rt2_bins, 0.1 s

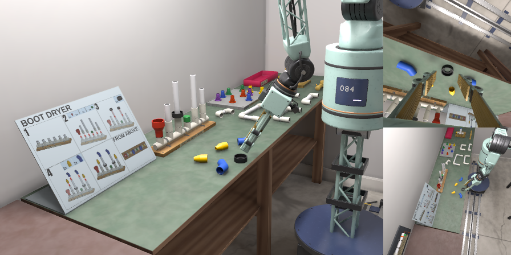R 559 -271 83, 13 -50 -86, 97 25 0, 74. Base. Camera 1804 311 650, -78 -53 -34, -54 84 -6

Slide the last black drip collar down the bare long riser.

0 129 124 121 128 128 128 148 128 128 128
